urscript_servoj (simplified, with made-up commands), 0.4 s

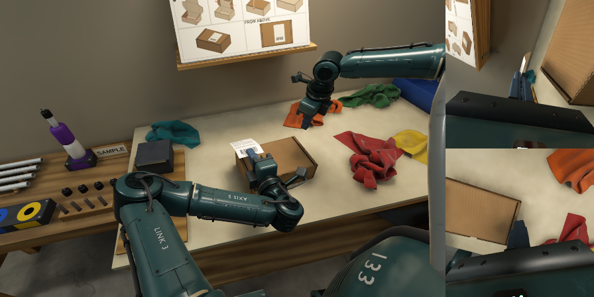R joints 116 22 -122 77 114 -71 11, 569 -135 153, 14 1 -99, 56 -82 7, 0. L joints 84 26 -111 128 -8 -106 17, 485 78 160, 99 6 -10, -10 0 -100, 0. Torso joints 323. Base. Camera 83 212 600, 71 -9 -70, -20 -98 -7
right: servoj([2.0262, 0.3864, -2.1239, 1.3396, 1.9815, -1.2394, 0.1959])
right: rq_move(255)
left: servoj([1.4724, 0.4580, -1.9314, 2.2301, -0.1416, -1.8534, 0.2984])
left: rq_move(255)
set_torso([0.323])
set_base([0.000, 0.000, 0.0000])

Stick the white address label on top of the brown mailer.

right: servoj([2.0084, 0.3493, -2.1179, 1.3009, 1.9860, -1.2385, 0.1980])
left: servoj([1.4094, 0.1531, -1.8410, 2.0029, -0.0642, -1.9340, 0.2622])
set_base([0.000, 0.000, -0.0001])
